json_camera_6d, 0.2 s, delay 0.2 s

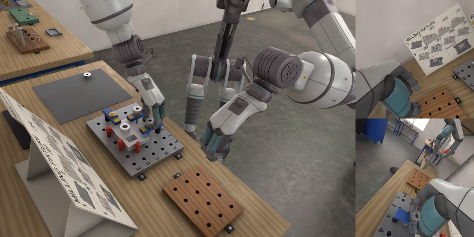R -94 2 995, -10 76 64, 60 56 -58, 22, tips 17 36 153, 34 74 154, 9 83 155. L 107 79 745, -12 76 64, 73 -37 57, 28, tips 22 -34 153, 34 -82 155, 9 -82 154. Camera 755, 12 -76 -64
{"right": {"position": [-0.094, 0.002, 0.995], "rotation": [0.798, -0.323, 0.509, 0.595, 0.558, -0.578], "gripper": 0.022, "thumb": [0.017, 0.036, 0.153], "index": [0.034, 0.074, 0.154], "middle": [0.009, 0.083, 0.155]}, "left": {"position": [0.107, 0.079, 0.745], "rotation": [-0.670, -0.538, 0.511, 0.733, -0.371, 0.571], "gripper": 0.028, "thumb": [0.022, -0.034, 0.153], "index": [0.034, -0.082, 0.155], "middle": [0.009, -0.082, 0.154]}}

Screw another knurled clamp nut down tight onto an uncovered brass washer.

{"right": {"position": [-0.097, 0.004, 0.993], "rotation": [0.917, -0.163, 0.365, 0.383, 0.618, -0.686], "gripper": 0.006, "thumb": [0.029, 0.067, 0.142], "index": [0.031, 0.063, 0.149], "middle": [0.008, 0.064, 0.147]}, "left": {"position": [0.106, 0.080, 0.745], "rotation": [-0.670, -0.538, 0.511, 0.733, -0.372, 0.570], "gripper": 0.028, "thumb": [0.022, -0.034, 0.153], "index": [0.034, -0.082, 0.155], "middle": [0.009, -0.082, 0.154]}}
